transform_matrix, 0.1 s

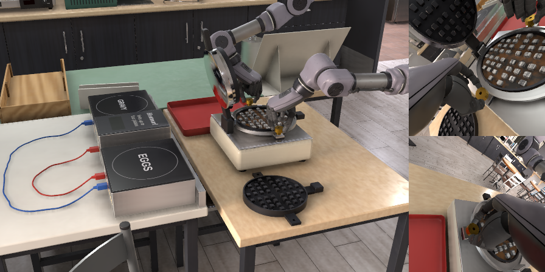R 498 -102 132, 0 0 -100, -83 56 0, 11, tips 14 29 124, 22 64 125, 5 45 63, -12 43 56, -28 40 51. L 491 134 132, 0 0 -100, -91 41 0, 11, tips 13 -28 124, 22 -63 125, 5 -45 63, -12 -43 56, -28 -40 51. Base. Camera 1037 1306 747, -23 -86 -45, -97 26 0
right matrix: -0.557 -0.830 -0.001 0.498 -0.830 0.557 0.002 -0.102 -0.001 0.002 -1.000 0.132; gripper: 0.011; thumb: 0.014 0.029 0.124; index: 0.022 0.064 0.125; middle: 0.005 0.045 0.063; ring: -0.012 0.043 0.056; little: -0.028 0.040 0.051
left matrix: -0.408 -0.913 0.002 0.491 -0.913 0.408 0.003 0.134 -0.003 -0.001 -1.000 0.132; gripper: 0.011; thumb: 0.013 -0.028 0.124; index: 0.022 -0.063 0.125; middle: 0.005 -0.045 0.063; ring: -0.012 -0.043 0.056; little: -0.028 -0.040 0.051
base: 0.000 0.000 0.000

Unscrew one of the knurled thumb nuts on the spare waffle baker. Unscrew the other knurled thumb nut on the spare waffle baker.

right matrix: -0.779 -0.627 0.000 0.500 -0.627 0.779 0.003 -0.103 -0.002 0.002 -1.000 0.131; gripper: 0.010; thumb: 0.013 0.029 0.124; index: 0.022 0.065 0.125; ring: -0.012 0.042 0.055; little: -0.028 0.039 0.052
left matrix: -0.668 -0.744 -0.006 0.492 -0.745 0.668 0.003 0.131 0.002 0.007 -1.000 0.131; index: 0.022 -0.064 0.125; ring: -0.012 -0.042 0.056; little: -0.027 -0.040 0.051
